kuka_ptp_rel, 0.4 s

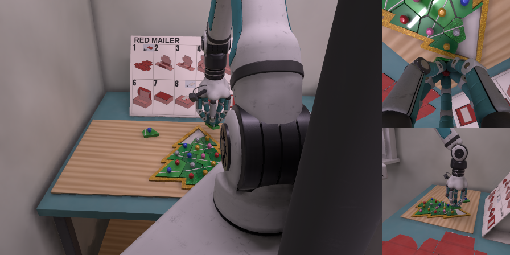R joints 49 35 106 0 39 9, 404 -389 871, 0 0 -100, 53 -85 0, 10, tips 0 -13 146, 13 -4 146, 8 10 147, -7 10 147, -12 -4 147. Torso joints 678. Base. Camera -73 354 1412, 51 -67 -55, -80 -60 0

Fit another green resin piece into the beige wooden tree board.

PTP_REL {A1 -2.60, A2 -0.38, A3 0.41, A4 -0.24, A5 -0.13, A6 -31.03}
GRIP(0.0)
